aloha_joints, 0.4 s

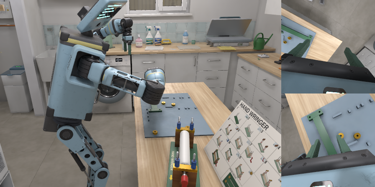R joints 86 34 -82 109 -117 55 15, 490 -21 115, 29 53 -80, 87 -49 -1, 53. L joints 122 63 -79 117 -72 108 -122, 388 304 335, 0 1 -100, 0 100 1, 110. Torso joints 470. Base. Camera -57 -1338 689, 29 88 -38, 95 -32 -1
[2.137, 1.093, -1.374, 2.048, -1.264, 1.890, -2.126, 1.00, 1.498, 0.598, -1.427, 1.894, -2.046, 0.967, 0.257, 0.48, 0.470, 0.000, 0.000, 0.000]

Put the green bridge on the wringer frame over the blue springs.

[2.137, 1.091, -1.374, 2.049, -1.263, 1.889, -2.124, 1.00, 1.490, 0.407, -1.459, 1.629, -1.858, 0.895, -0.118, 0.48, 0.470, 0.000, 0.000, 0.000]
